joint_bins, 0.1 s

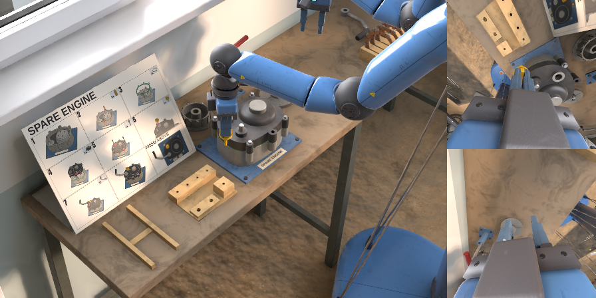R joints 21 6 104 0 -110 69, 439 -355 187, 0 0 -100, -100 0 0, 41. L joints -10 25 73 0 -98 30, 581 126 168, 0 1 -100, 33 -94 0, 7. Torso joints 830. Base. Camera 245 1430 1402, 18 -70 -70, -97 -25 0

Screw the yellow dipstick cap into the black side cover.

128 128 128 128 128 128 110 125 130 127 129 128 170 0 128 128 128 128
